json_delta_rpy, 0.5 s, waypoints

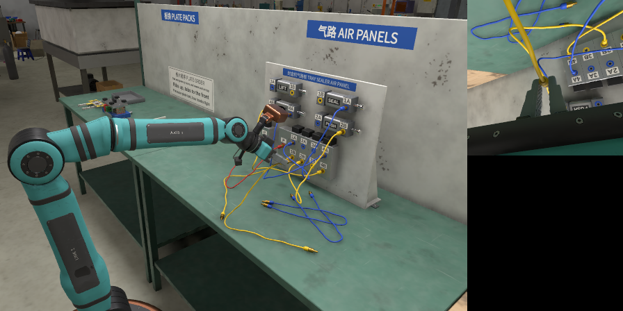R 689 98 1069, 82 1 -58, -1 100 -1, 12. Base. Camera 214 -944 1597, 25 88 -41, 96 -28 0

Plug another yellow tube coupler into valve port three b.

{"arm": {"position": {"x": 81.3, "y": 97.5, "z": -6.8}, "rotation": {"roll": 0.2, "pitch": -1.4, "yaw": 18.8}, "grip": 0.00}, "base": {"forward": 0.1, "left": 0.1, "turn_left": 0.0}}
